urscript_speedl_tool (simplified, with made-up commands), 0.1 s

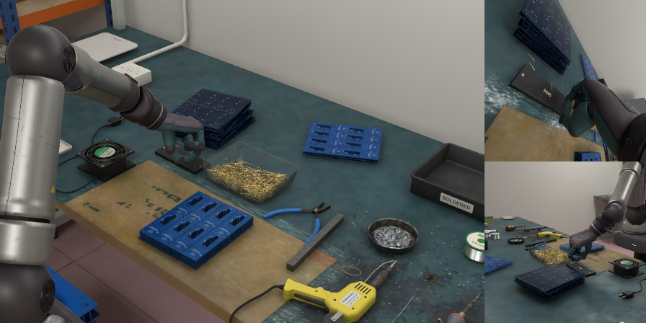R -114 801 1285, 27 94 -22, 77 -7 64, 0, tips 18 40 106, 19 50 108, 7 45 63, -10 42 56, -22 42 51. Base. Camera 821, 0 53 85, 100 1 0

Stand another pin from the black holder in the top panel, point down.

speedl(in_tool([0.000, 0.000, 0.000, 0.00, 0.00, 0.00]), a=5)
rq_move(255)
set_thumb([0.000, 0.000, 0.000])
set_index([0.000, 0.000, 0.000])
set_middle([0.000, 0.000, 0.000])
set_ring([0.000, 0.000, 0.000])
set_little([0.000, 0.000, 0.000])
set_base([0.000, 0.000, 0.00])
